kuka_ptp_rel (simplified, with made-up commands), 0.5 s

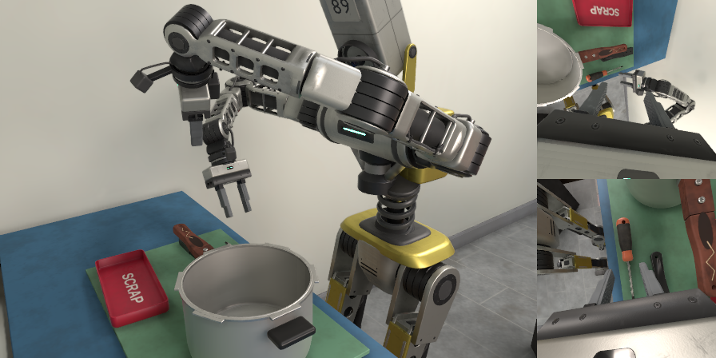R joints 115 76 -124 130 -70 58 -51, 318 -196 148, -2 48 -88, 100 9 3, 45. L joints 116 11 -88 56 -42 89 36, 470 -47 421, -18 -55 -82, -25 -78 57, 65. Torso joints 462. Base. Camera 766 728 611, -47 -81 -35, -86 52 -3

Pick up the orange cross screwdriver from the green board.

R: PTP_REL {A1 -2.70, A2 0.42, A3 -0.81, A4 -0.78, A5 -1.14, A6 -2.64, A7 1.17}
L: PTP_REL {A1 0.20, A2 -0.21, A3 0.07, A4 -0.41, A5 0.08, A6 0.28, A7 0.00}
SET_torso({t1 -2.0})
